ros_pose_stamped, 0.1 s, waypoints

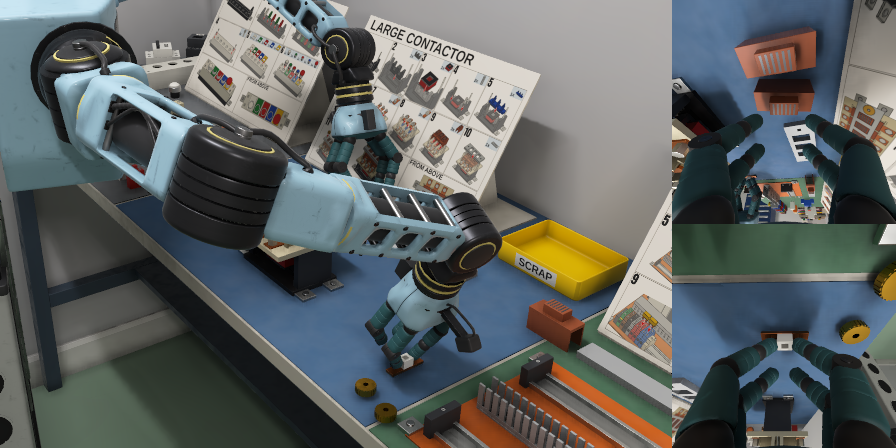R 408 -355 31, -11 39 -91, -96 -29 0, 13, tips 18 -14 132, 19 16 132, -19 14 131, -19 -14 131. L 499 -5 81, 3 -37 -93, 99 10 0, 43, tips 19 29 131, 19 -30 131, -19 -30 131, -19 29 131. Base. Camera 9 -1178 681, 31 83 -47, 94 -34 3
right_pose: {position: {x: 0.4081, y: -0.3552, z: 0.0307}, orientation: {x: -0.785, y: 0.584, z: 0.165, w: 0.125}}
right_gripper: {position: 0.0133}
right_thumb: {thumb_x: 0.0185, thumb_y: -0.0137, thumb_z: 0.1319}
right_index: {index_x: 0.0186, index_y: 0.0158, index_z: 0.1317}
right_middle: {middle_x: -0.0186, middle_y: 0.0138, middle_z: 0.1310}
right_ring: {ring_x: -0.0186, ring_y: -0.0138, ring_z: 0.1309}
left_pose: {position: {x: 0.4988, y: -0.0052, z: 0.0807}, orientation: {x: 0.658, y: 0.729, z: -0.129, w: 0.139}}
left_gripper: {position: 0.0430}
left_thumb: {thumb_x: 0.0187, thumb_y: 0.0295, thumb_z: 0.1314}
left_index: {index_x: 0.0186, index_y: -0.0297, index_z: 0.1311}
left_middle: {middle_x: -0.0186, middle_y: -0.0296, middle_z: 0.1310}
left_ring: {ring_x: -0.0186, ring_y: 0.0293, ring_z: 0.1310}
base: {forward: 0.0000, left: 0.0000, turn_left: 0.000}

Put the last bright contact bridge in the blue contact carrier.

right_pose: {position: {x: 0.4080, y: -0.3551, z: 0.0300}, orientation: {x: -0.784, y: 0.584, z: 0.169, w: 0.124}}
right_gripper: {position: 0.0000}
right_thumb: {thumb_x: 0.0185, thumb_y: -0.0057, thumb_z: 0.1279}
right_index: {index_x: 0.0186, index_y: 0.0038, index_z: 0.1267}
right_middle: {middle_x: -0.0186, middle_y: 0.0048, middle_z: 0.1270}
right_ring: {ring_x: -0.0186, ring_y: -0.0048, ring_z: 0.1269}
left_pose: {position: {x: 0.4984, y: -0.0054, z: 0.0813}, orientation: {x: 0.659, y: 0.728, z: -0.130, w: 0.139}}
left_gripper: {position: 0.0429}
left_index: {index_x: 0.0186, index_y: -0.0299, index_z: 0.1310}
left_middle: {middle_x: -0.0186, middle_y: -0.0281, middle_z: 0.1310}
left_ring: {ring_x: -0.0186, ring_y: 0.0292, ring_z: 0.1308}
base: {forward: 0.0006, left: 0.0003, turn_left: 0.000}
